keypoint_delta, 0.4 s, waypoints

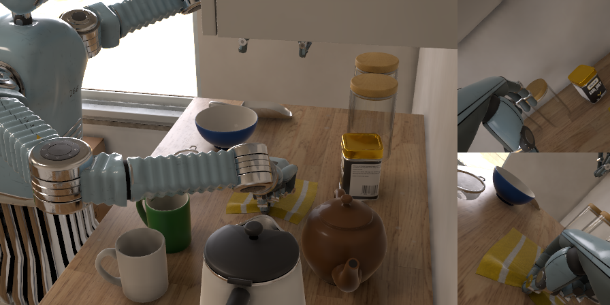R 54 665 991, 1 100 3, 31 -3 95, 0, tips 19 79 125, 18 96 126, 7 68 76, -9 62 60, -22 62 52. L 82 437 1255, 1 100 1, -97 1 25, 108, tips 16 -23 126, 25 -155 127, 6 -155 127, -11 -156 122, -28 -156 103. Camera 681, -2 48 88, 100 3 0

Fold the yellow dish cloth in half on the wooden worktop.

R501504504500501500500501500t498505498i501494498m501501494r499503498l501500499 L501500501500501499500501499
